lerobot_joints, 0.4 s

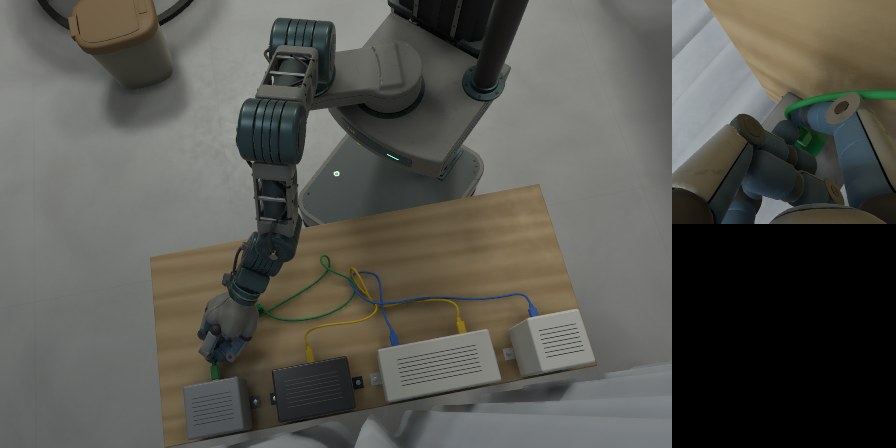R joints 46 -75 55 104 28 -31 -60, 735 29 51, 85 1 -53, -2 100 0, 0, tips 0 22 127, 19 0 159, 0 -18 95, 4 0 147. Torso joints 562. Base. Camera 632 345 1211, -23 -23 -95, -59 81 -5
{"j1.pos": 46.5, "j2.pos": -75.2, "j3.pos": 54.7, "j4.pos": 104.4, "j5.pos": 27.6, "j6.pos": -30.9, "j7.pos": -59.7, "grip.pos": 0, "thumb_x.pos": 0.0, "thumb_y.pos": 21.9, "thumb_z.pos": 127.2, "index_x.pos": 18.6, "index_y.pos": 0.0, "index_z.pos": 158.9, "middle_x.pos": 0.0, "middle_y.pos": -18.4, "middle_z.pos": 95.1, "ring_x.pos": 4.0, "ring_y.pos": 0.0, "ring_z.pos": 147.4, "t1.pos": 562.2, "forward.pos": 0.0, "left.pos": 0.0, "turn_left.pos": 0.0}

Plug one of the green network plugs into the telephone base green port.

{"j1.pos": 45.4, "j2.pos": -74.4, "j3.pos": 55.4, "j4.pos": 102.8, "j5.pos": 27.6, "j6.pos": -30.2, "j7.pos": -59.9, "grip.pos": 0, "thumb_x.pos": 0.0, "thumb_y.pos": 28.8, "thumb_z.pos": 120.3, "index_x.pos": 4.6, "index_y.pos": 0.0, "index_z.pos": 153.0, "middle_x.pos": 0.0, "middle_y.pos": -23.4, "middle_z.pos": 96.0, "ring_x.pos": 9.0, "ring_y.pos": 0.0, "ring_z.pos": 141.4, "t1.pos": 562.2, "forward.pos": 0.0, "left.pos": 0.0, "turn_left.pos": 0.0}
